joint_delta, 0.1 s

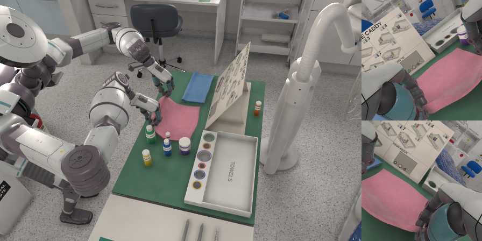R joints 133 33 -95 130 57 -97 105, 628 -3 84, 2 -1 -100, 98 -17 3, 0, tips 21 51 154, 30 72 155, 6 70 154. L joints 101 62 -59 128 59 -75 43, 675 195 83, 4 -1 -100, -94 34 -4, 0, tips 23 -53 153, 29 -76 153, 5 -63 155. Torso joints 281. Base. Camera 838 -870 999, -6 69 -73, 100 4 -4

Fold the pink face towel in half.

R517515506452511533445500t502517494i500489496m501496498 L530455501442508485475500t501487495i500503499m502508497 B500500500
